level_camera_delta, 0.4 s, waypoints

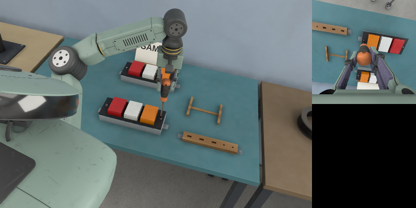R 100 671 784, 0 100 0, -100 0 9, 31. Base. Camera 894, 7 70 71, 100 -10 0

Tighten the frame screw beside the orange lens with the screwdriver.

R505503499500609500469 B500500500
